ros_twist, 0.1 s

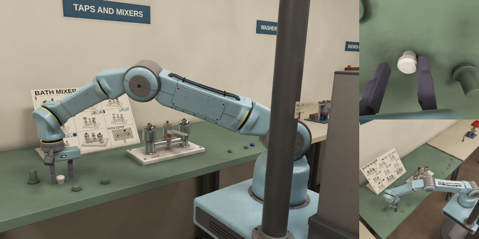R 529 496 26, -1 0 -100, 10 100 0, 40. Base. Camera -381 664 397, 80 -57 -21, -58 -82 1

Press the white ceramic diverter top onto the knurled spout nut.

twist: {linear: {x: 0.000, y: 0.000, z: 0.000}, angular: {x: 0.00, y: 0.00, z: 0.00}}
gripper: {position: 0.000}
cmd_vel: {linear: {x: 0.000, y: 0.000}, angular: {z: 0.00}}
